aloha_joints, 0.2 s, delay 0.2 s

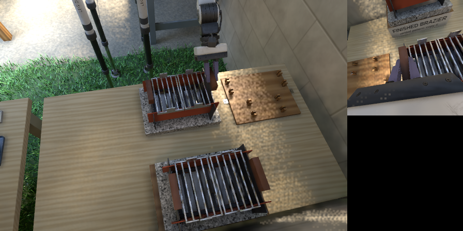R joints -105 99 90 110 87 42 -8, 703 359 183, 71 1 -71, 1 -100 0, 19. Torso joints 631. Base. Camera 1128 110 824, -42 11 -90, 19 98 3
[-1.827, 1.722, 1.569, 1.915, 1.527, 0.740, -0.139, 0.17, 0.631, 0.000, 0.000, 0.000]

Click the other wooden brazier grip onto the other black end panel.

[-1.826, 1.712, 1.587, 1.921, 1.550, 0.727, -0.148, 0.00, 0.631, 0.000, 0.000, 0.000]
